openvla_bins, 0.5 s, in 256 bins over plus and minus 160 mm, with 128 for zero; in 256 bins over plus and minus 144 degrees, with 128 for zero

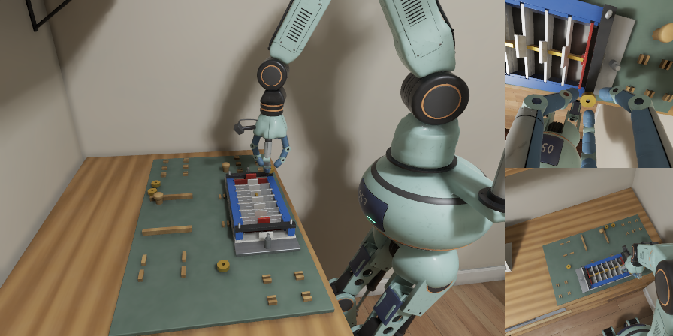R 45 -11 917, -3 88 47, 16 -46 87, 34, tips 0 -25 147, 22 13 147, -22 13 147. Base. Camera 1353, 2 -88 -47

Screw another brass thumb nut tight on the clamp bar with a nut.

63 121 119 129 94 110 64 128 127 128 129 128 128 127 128 128 128 128 128
